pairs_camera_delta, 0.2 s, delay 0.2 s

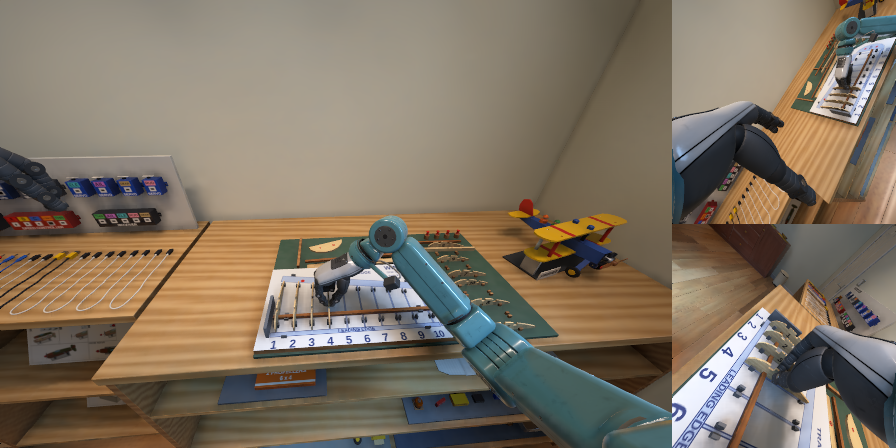R -15 184 530, -8 85 52, -100 -8 -3, 0, tips 15 42 124, 16 55 125, 7 45 63. L -368 1 228, 0 85 52, -37 49 -79, 96, tips 15 12 123, 21 -106 124, 4 -106 125. Base. Head -19 32. Camera 488, 0 -85 -52

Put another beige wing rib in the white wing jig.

R: position x=+0 y=+3 z=+3 grip=+1 thumb thumb_x=+1 thumb_y=+8 thumb_z=-3 index index_x=+1 index_y=-8 index_z=-3 middle middle_x=+0 middle_y=-1 middle_z=+1 | base forward=+0 left=+0 turn_left=+0.0 | head pan=+0.1 tilt=+0.0
